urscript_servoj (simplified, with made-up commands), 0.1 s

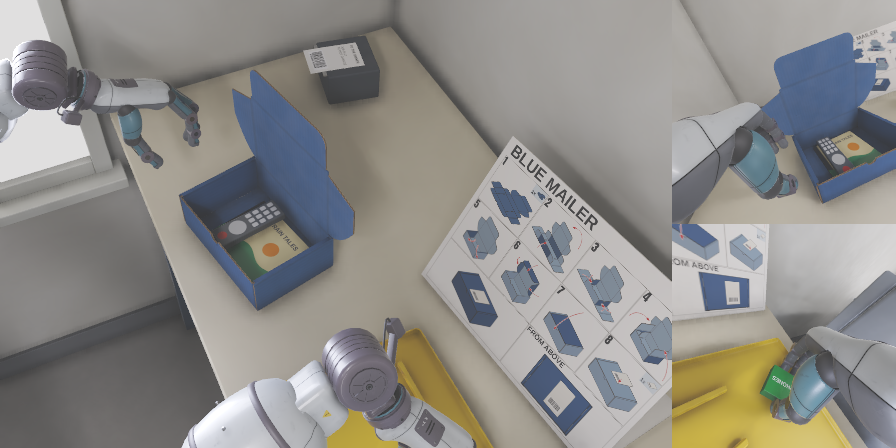R joints 28 13 7 94 -21 -92 54, 672 -475 27, 0 0 -100, 38 -93 0, 48, tips 21 22 153, 30 90 154, 6 90 154. L joints 24 37 -17 119 30 -66 35, 650 201 156, 19 -26 -95, -98 3 -20, 51, tips 22 -22 154, 30 -93 155, 6 -93 155. Torso joints 554. Base. Camera 290 -752 1141, 38 51 -77, 80 -60 0
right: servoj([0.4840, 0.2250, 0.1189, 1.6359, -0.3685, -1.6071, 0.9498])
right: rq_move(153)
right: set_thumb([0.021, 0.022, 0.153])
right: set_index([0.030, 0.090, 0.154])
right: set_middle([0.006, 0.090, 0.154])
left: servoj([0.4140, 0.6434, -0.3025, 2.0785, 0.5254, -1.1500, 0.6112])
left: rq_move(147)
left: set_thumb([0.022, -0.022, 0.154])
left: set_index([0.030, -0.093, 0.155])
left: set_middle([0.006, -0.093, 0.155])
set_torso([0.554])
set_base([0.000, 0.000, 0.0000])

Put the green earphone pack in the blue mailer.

right: servoj([0.4893, 0.2261, 0.1155, 1.6640, -0.3625, -1.6309, 0.9261])
right: rq_move(184)
right: set_thumb([0.021, 0.029, 0.152])
right: set_index([0.030, 0.087, 0.154])
right: set_middle([0.006, 0.087, 0.153])
left: servoj([0.4132, 0.6437, -0.3022, 2.0786, 0.5255, -1.1496, 0.6112])
left: rq_move(145)
left: set_index([0.030, -0.094, 0.154])
left: set_middle([0.006, -0.094, 0.155])
set_base([0.000, 0.000, 0.0001])
